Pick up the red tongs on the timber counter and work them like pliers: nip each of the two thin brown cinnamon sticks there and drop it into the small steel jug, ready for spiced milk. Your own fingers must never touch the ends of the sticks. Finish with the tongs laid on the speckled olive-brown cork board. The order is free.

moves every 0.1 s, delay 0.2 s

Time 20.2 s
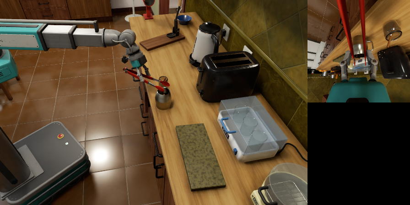C543 R488662467538589474557500582036e445619481

R500500500500500500508
hold
hold
hold
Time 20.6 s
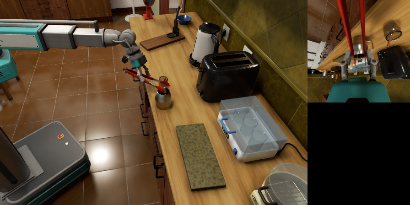C543 R488662467537589474557500582035e445619480

R502499506499503500500
R506499515498508499500
R514499531498516499500
R522498545498523499500
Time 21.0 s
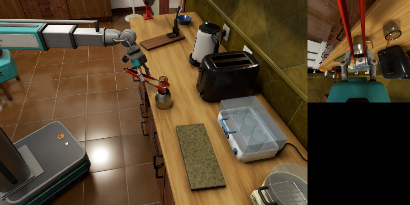C543 R489662470536588471562500579035e446619484

R528498554499528499500
R530499554500530500500
R530501549501530501500
R529502543502527501500
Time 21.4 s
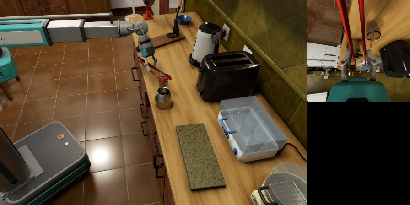C543 R499662491523588458587501549035e464619508

R520501529502518500500
R510501514502509500500
R503500504501504500500
hold
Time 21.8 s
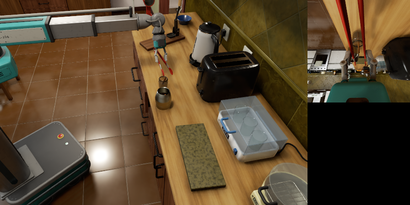C543 R508662505510589455597501523035e479619521

R500500500
hold
hold
hold
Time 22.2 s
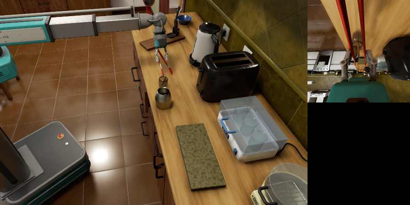C543 R508662505509589455598501522035e480619522

R499501501502500500500
R498503502504500501500
R497505502508499502500
R496507503511499503500
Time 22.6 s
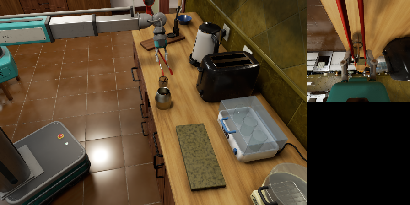C543 R508663505508590458598501522035e480619521

R496507502512500503500
R497505502511500503500
R499503501507500502500
R499502500504500501500
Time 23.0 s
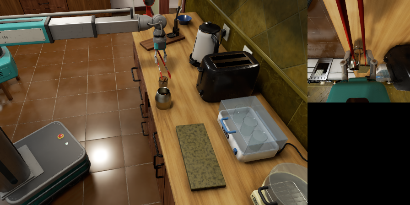C543 R507666506504596473597502523035e480619515

hold
R500500500
hold
R500499500500500500490
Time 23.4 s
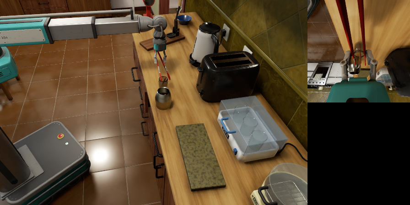C543 R506666506503597476597502523035e480619514

R500499500500500500490
R500500500500500500490
R500500500500500500490
R500500500500500500490
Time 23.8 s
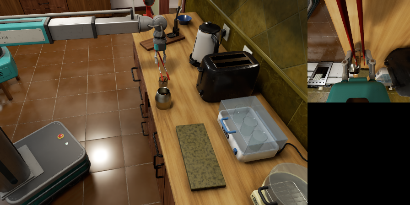C543 R507666506503597476597502523026e480619514

R499499500500500500490
R499499500500500500491
hold
hold
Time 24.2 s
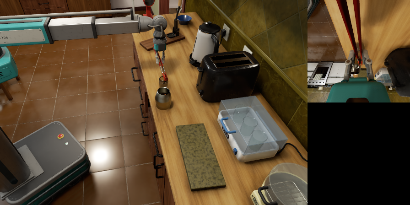C543 R506666506503597476597502523016e480619514

hold
hold
hold
R500499501498500499500
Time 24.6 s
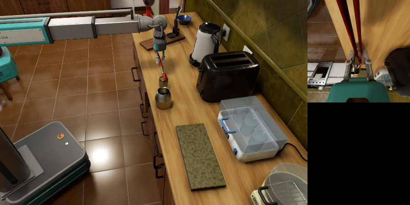C543 R506666506503597476597502523016e480619514

R500498503495500498500
R499495505490500497500
R498490506484500497500
R497486507481500496500
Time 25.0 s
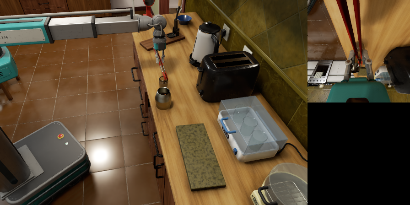C543 R506665507506595469597501523016e479619518

R497483508480500496500
R497480506479500496500
R498479501480500495500
R497482482485501496500
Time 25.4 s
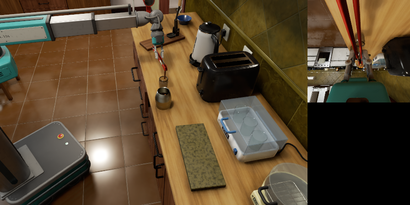C543 R505659510511581443597502522016e476619532

R497488460490502497500
R497494448496502498500
R497498449499502499500
R498499457
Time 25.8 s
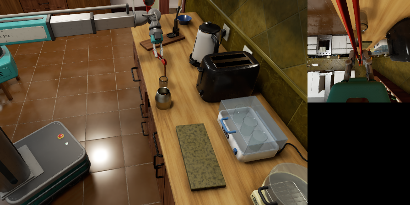C543 R504653497514571430598500520016e473619525

R499499466500501500500
R499499479500501500500
R499500489
hold
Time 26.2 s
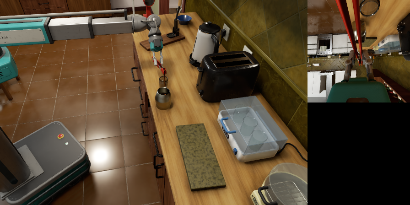C543 R504653481513570430598500518016e473619512

R500499499
hold
hold
R500503499503500500500
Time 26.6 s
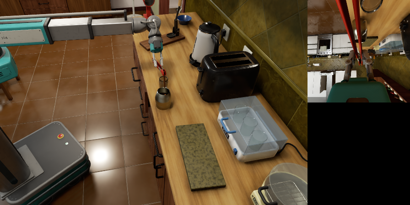C543 R504653480513570430598500518016e473619511

R500507498506500501500
R500512495511500502500
R501515494515501502500
R501515493515501502500
